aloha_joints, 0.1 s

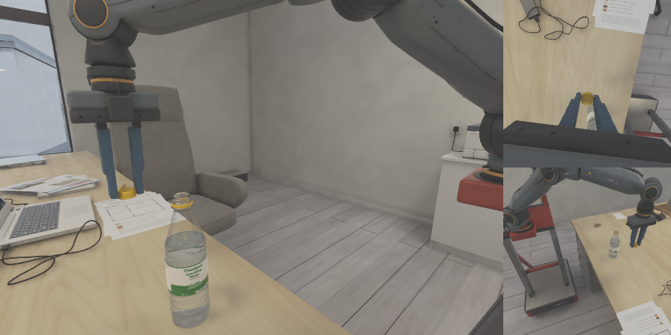R joints -54 49 56 0 75 -124, 514 614 201, 0 1 -100, -5 -100 -1, 30. Torso joints 562. Camera 34 721 337, 75 -62 -22, -64 -77 -1
[-0.936, 0.848, 0.973, 0.002, 1.312, -2.159, 0.24, 0.562]

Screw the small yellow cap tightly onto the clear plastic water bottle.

[-0.971, 0.724, 1.087, -0.005, 1.326, -2.306, 0.00, 0.562]
